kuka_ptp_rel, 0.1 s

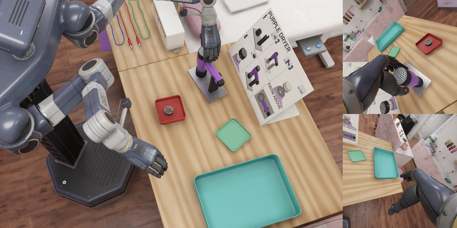R joints -60 94 53 106 -77 -98 -41, 473 -135 391, 0 0 -100, 100 0 0, 96, tips 15 -12 123, 21 106 124, 4 106 125, -13 107 122, -28 104 102. L joints 71 85 -88 58 120 -80 -78, 497 445 185, -1 1 -100, -49 87 1, 66, tips 15 -6 125, 21 -87 125, 4 -87 125, -12 -87 121, -27 -88 109. Torso joints 628. Base. Camera 643 -412 1450, -13 39 -91, 94 34 1

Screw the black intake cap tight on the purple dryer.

R: PTP_REL {A1 0.17, A2 0.51, A3 -0.40, A4 -0.50, A5 -0.40, A6 -0.30, A7 0.13}
L: PTP_REL {A1 3.21, A2 1.84, A3 -2.32, A4 6.42, A5 -2.82, A6 7.92, A7 12.95}
L: GRIP(66.4)
SET_torso({t1 -3.9})
